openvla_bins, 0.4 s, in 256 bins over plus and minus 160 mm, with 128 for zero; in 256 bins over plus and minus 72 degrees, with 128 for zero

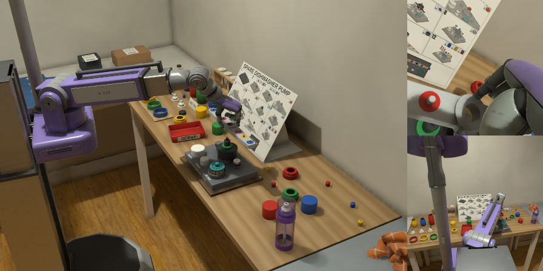R 102 -42 1688, 4 87 49, 99 -9 7, 22, tips 15 17 122, 16 74 123, 7 32 70, -8 29 64, -17 31 57. Base. Camera 1856, -5 -86 -50

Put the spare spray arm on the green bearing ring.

128 129 127 128 128 128 17 128 128 128 128 128 128 128 128 128 128 128 128 128 128 128 118 142 128
